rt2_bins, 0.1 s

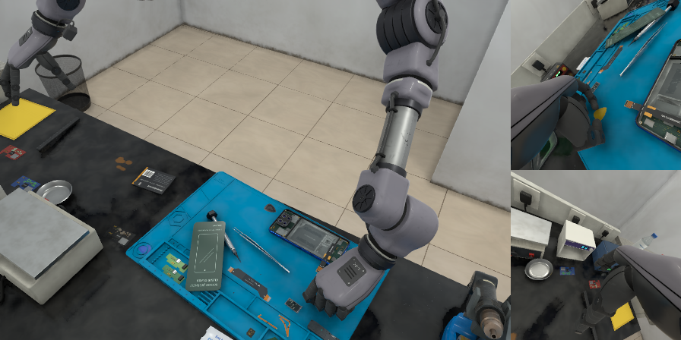R 591 -101 198, 0 -2 -100, 98 -22 1, 96, tips 15 -12 123, 26 105 124, 5 106 125, -16 106 122, -40 102 103. L 363 587 -1, 1 0 -100, -98 21 0, 8, tips 16 -30 108, 22 -62 109, 5 -44 74, -11 -40 65, -27 -37 59. Base. Camera 696 785 694, -45 -56 -70, -78 63 0

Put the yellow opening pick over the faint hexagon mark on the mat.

0 128 128 128 128 128 128 0 128 128 128 128 128 128 128 128 128 128 128 128 128 128 128 128 128 131 128 128 128 234 128 127 128 128 128 128 128 128 127 128 128 128 128 128 128 128 128 128
